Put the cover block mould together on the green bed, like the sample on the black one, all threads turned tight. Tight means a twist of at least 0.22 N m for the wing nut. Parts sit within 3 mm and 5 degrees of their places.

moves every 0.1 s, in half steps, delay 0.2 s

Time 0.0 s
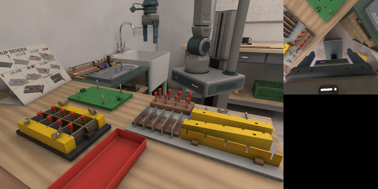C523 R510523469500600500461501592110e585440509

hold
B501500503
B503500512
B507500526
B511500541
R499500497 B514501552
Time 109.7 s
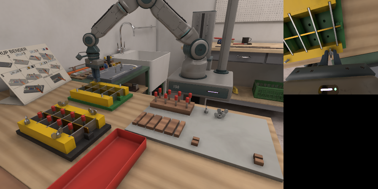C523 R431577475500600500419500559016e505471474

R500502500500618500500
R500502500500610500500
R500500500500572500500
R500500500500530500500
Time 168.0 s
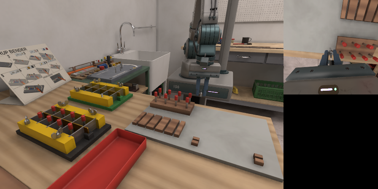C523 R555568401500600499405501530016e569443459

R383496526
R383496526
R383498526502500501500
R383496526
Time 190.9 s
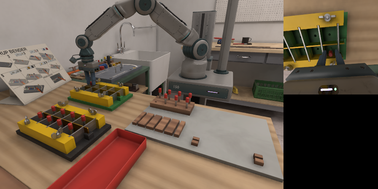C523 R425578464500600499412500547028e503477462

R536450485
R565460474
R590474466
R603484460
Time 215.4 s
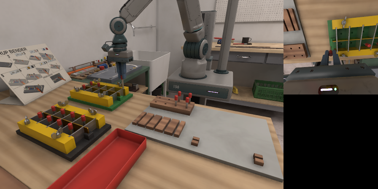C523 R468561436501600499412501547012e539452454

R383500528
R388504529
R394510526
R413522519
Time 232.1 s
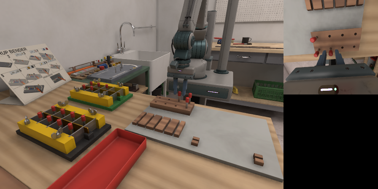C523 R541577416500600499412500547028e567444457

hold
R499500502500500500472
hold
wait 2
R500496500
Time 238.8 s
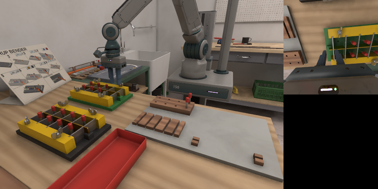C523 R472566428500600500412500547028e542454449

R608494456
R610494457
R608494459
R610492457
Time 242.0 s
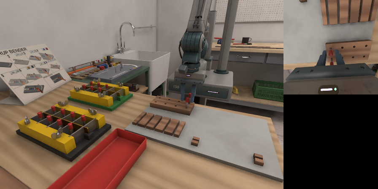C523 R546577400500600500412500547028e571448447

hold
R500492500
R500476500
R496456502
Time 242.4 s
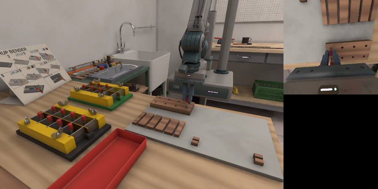C523 R546576400500600500412500547012e571447448

R487438508
R465436520
R438450536
R414470547
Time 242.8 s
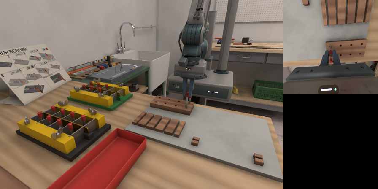C523 R545567401500600499412500547012e571444457

R404486552
R402496555
R402502555
R400502557
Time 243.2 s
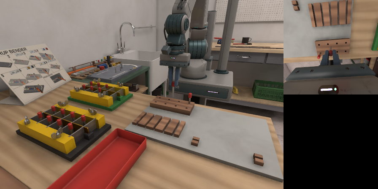C523 R527561410500600499412501547012e567443462

R402500555e470510480
R402498555
R401500552
R400500554
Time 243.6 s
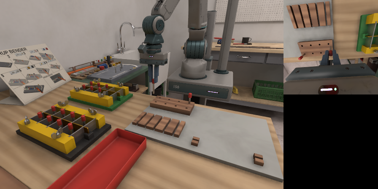C523 R504561422500600499412501547012e560445458

R399500556
R402500555
R402502555
R405504553
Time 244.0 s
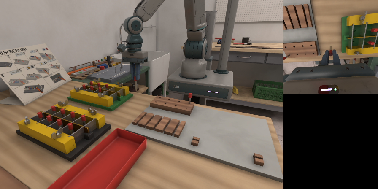C523 R486561432500600499412501547012e550448455

R412512550
R431524539
R456542524
R479548510
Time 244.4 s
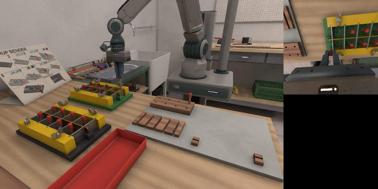C523 R467563442500600499412500547012e537454453

R493548503
R500534500
R500518500
hold
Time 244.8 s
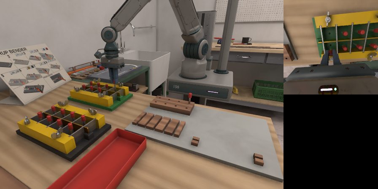C523 R463572444500600499412500547012e531458451

hold
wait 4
R500502500501500498500
hold
R500504500
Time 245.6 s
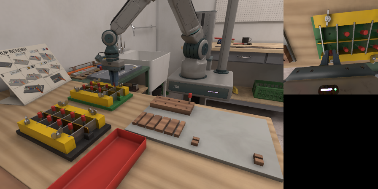C523 R463574444500600499412500547012e530458450

R500506500
R500510500
R500512500
R500512500
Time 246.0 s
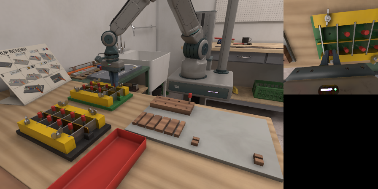C523 R463575444500600500412501547012e529459450

R500510500
R501510498
R501512498
R500510500
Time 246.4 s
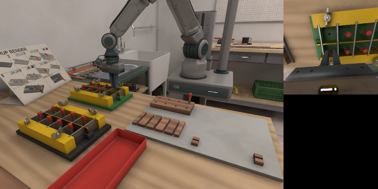C523 R463578444500600500412500547012e528460449

hold
R500500500
hold
hold
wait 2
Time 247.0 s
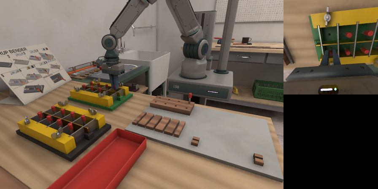C523 R462578444500600500412500547012e528461449

hold
R502500501500500500516
hold
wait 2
R500494500
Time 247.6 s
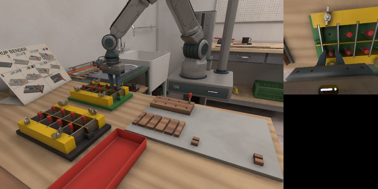C523 R463578444500600500412500547028e528460449

R500478500
R507462497
R523452491
R545452482
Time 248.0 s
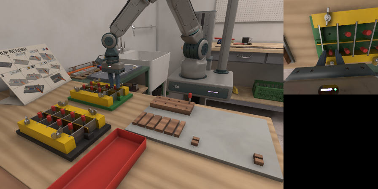C523 R463574444500600500412500547028e530459450

R575462470
R596476463
R607486458
R607492458
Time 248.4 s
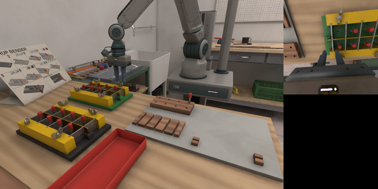C523 R477566439500600500412500547028e543451453

R607494458
R607494458
R608492459
R608492459
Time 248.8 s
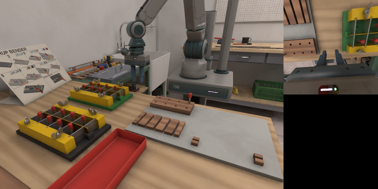C523 R502565429500600500412500547028e556445459

R607494458
R607494458
R607494458
R607494458
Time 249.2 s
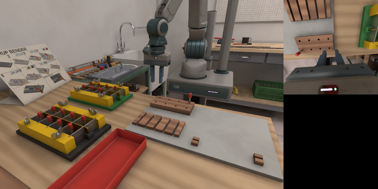C523 R521563422500600500412500547028e566442466

R607496458
R600502461
R587512466
R564522475
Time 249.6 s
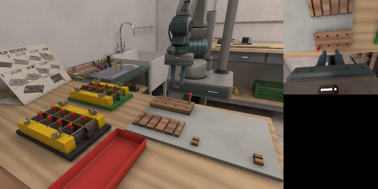C523 R543563414500600500412500547028e571441469

R533532486
R511532495
R503522499
hold
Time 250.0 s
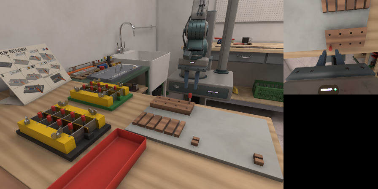C523 R552568411500600500412500547028e572442463

hold
R497500501
hold
hold
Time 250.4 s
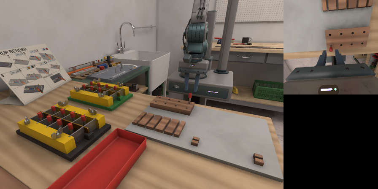C523 R552569411501600500412500547028e572442462

hold
R500512500
R500524500
R500532500499502502500
R500532500
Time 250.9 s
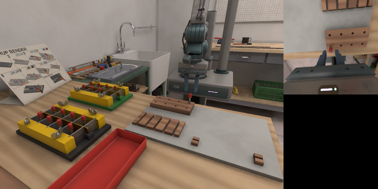C523 R552572411501600500412500547028e572443460

R500522500
hold
hold
hold
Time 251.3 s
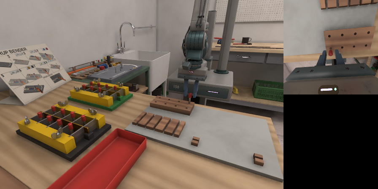C523 R552577411500600500412500548028e571444456

R500500500500500500472
hold
hold
hold
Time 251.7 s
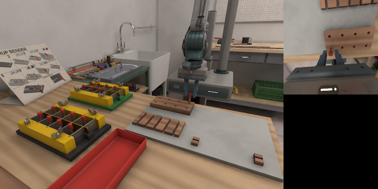C523 R552576411500600500412500548013e571444456

R499492502
R499474502
R494448501
R488420504
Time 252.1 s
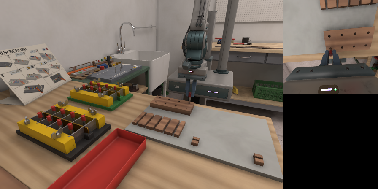C523 R552574411500600499412500548012e572443458

R463412509
R434424516
R407452521
R393478525
